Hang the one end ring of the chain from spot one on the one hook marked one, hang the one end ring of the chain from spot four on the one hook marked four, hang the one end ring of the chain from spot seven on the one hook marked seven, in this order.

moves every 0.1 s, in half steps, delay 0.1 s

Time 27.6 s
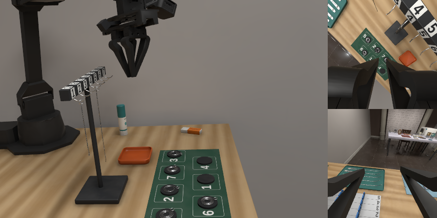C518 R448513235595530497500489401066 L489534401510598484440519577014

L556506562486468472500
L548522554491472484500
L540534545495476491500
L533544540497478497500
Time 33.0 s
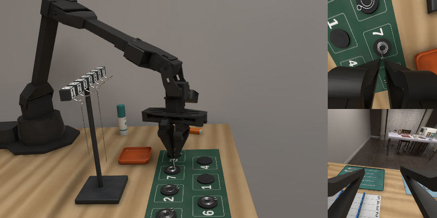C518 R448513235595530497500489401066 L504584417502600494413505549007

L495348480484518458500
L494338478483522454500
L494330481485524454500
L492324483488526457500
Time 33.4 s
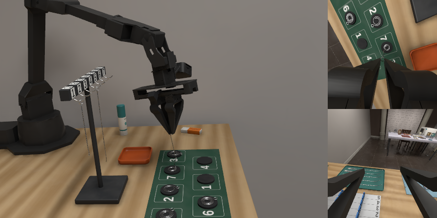C518 R448513235595530497500489401066 L503565414519597486421524557007

L491322487491528463500
L489326491496530471500
L483342493502532485500
L476368494507536499500
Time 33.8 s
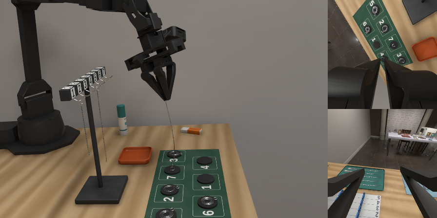C518 R448513235595530497500489401066 L502545413528594481435533568007

L466396498511536509500
L456418502510534518500
L447446504511532525500
L443468505511530530500
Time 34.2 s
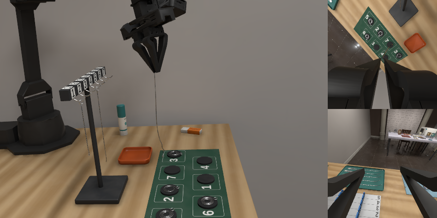C518 R448513235595530497500489401066 L496533414517597484446523581007

L439482504511526533500
L435486505509524534500
L429482508507520532500
L426478510504518529500
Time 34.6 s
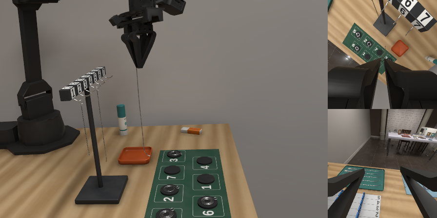C518 R448513235595530497500489401066 L486532415496599489454508589007

L433478509502512520500
L440482508499508514500
L453482505
L466480504
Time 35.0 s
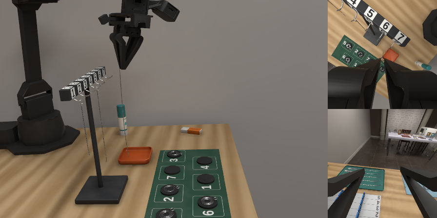C518 R448513235595530497500489401066 L478533416483598492458500591007

hold
hold
hold
hold
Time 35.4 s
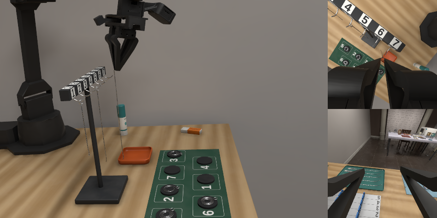C518 R448513235595530497500489401066 L477533416482598493458499591007

hold
hold
hold
hold
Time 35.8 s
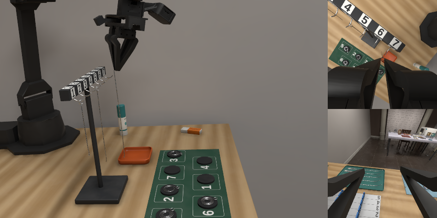C518 R448513235595530497500489401066 L477533416482598493458499591007

hold
hold
hold
L489478499495502491500
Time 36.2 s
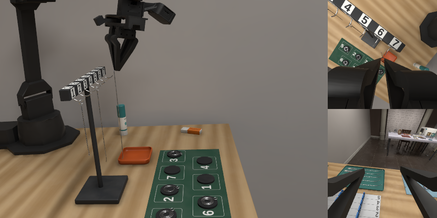C518 R448513235595530497500489401066 L477533416482598493458499591007

L486480499
L483482502495504494500
L481484503
hold
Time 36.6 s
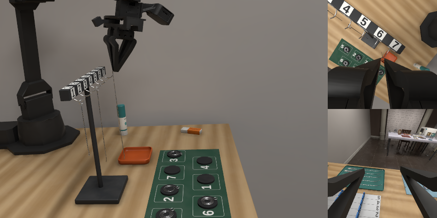C518 R448513235595530497500489401066 L475534416482598493459499591007

L486482502
hold
hold
L490476501
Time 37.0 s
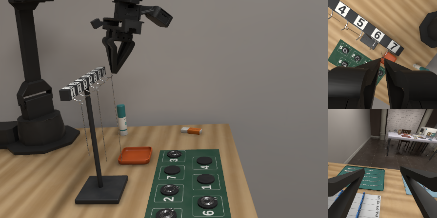C518 R448513235595530497500489401066 L475535417482598493460499591007

L490476501
hold
L490480501
L490486501496500493500
L489488502
L490488501
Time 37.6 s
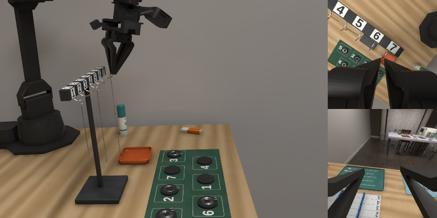C518 R448513235595530497500489401066 L474536417482598493460499591007

L491484502
hold
hold
hold
L496482501496500496510
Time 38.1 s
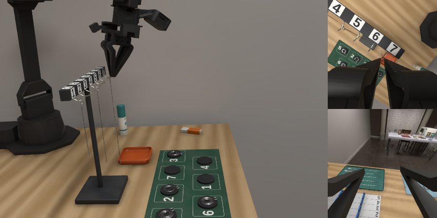C518 R448513235595530497500489401066 L474536417482598493460499591007

L497484503499500496507
hold
hold
hold
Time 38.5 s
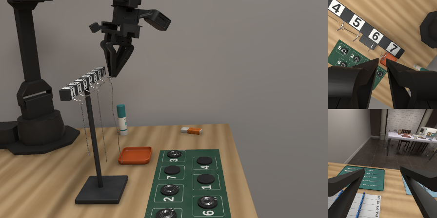C518 R448513235595530497500489401066 L474536417482598493460499591014

hold
hold
hold
L514480498496500493500
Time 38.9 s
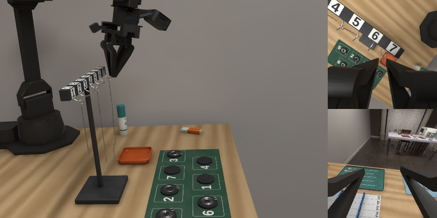C518 R448513235595530497500489401066 L474536417482598493460499591014

L533470498495500486526
L550452498492500473500
L562440501488498460500
L572438500486496451500
